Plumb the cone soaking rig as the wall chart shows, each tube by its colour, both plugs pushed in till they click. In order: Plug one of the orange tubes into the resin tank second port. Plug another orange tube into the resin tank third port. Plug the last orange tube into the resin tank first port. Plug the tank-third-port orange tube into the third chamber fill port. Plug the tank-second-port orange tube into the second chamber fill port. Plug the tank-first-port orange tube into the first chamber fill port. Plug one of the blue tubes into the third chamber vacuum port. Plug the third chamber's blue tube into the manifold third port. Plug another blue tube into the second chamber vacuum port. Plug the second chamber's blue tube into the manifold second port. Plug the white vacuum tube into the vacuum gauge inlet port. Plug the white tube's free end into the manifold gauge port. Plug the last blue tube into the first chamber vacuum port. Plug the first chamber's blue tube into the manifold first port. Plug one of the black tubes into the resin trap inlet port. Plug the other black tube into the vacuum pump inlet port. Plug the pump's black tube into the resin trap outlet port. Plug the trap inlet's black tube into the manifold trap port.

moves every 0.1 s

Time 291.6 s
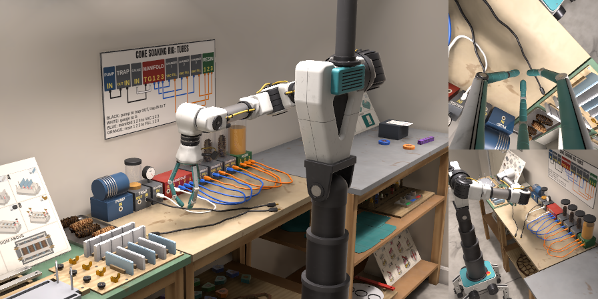C515 R471670721494600504453501412019t500484700i514508699m486508700e547595778

R467500479500463501500
R467501479500463500500
R467500479500462500500
R466500479500462500500
R467500479499463501500
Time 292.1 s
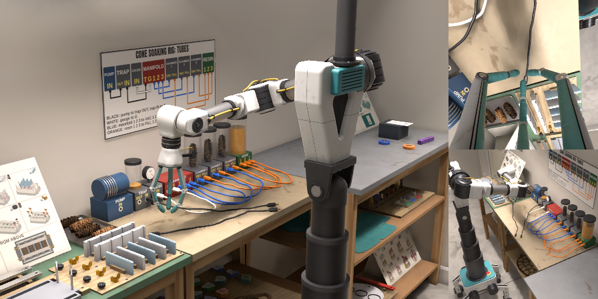C515 R457670713493600500508500400019t500484700i514508699m486508700e536592769

R469500480499466501500
R473500483500470501500
R479500486500476501500
R484500490500482501500
R490500493500488501500
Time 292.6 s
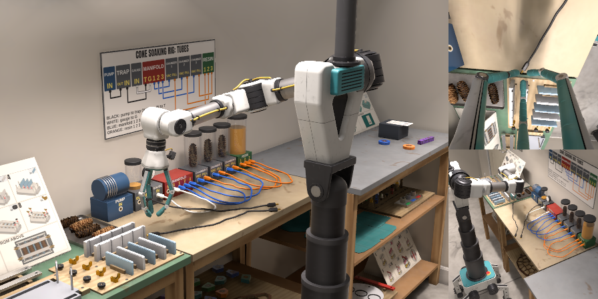C515 R446671706493600496545500411019t500484700i514508699m486508700e528589759

R494499496500493500500
R497499497
hold
hold
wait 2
R507508499500501501500
